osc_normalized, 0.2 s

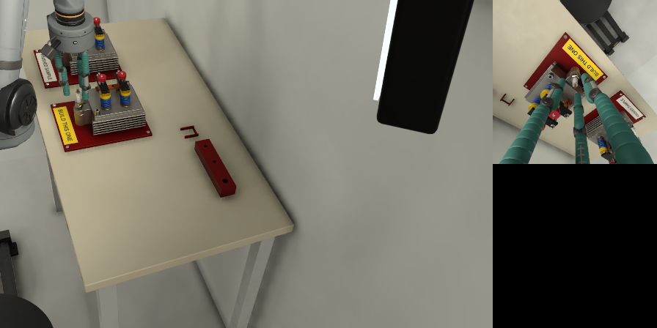R 399 253 969, 0 0 -100, -100 7 0, 40. Base. Camera 224 -830 1808, 40 59 -70, 89 -42 15

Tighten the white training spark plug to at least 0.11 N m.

[0.000, 0.000, 0.000, 0.000, -0.001, 0.195, 0.37, 0.000, 0.000, 0.000]
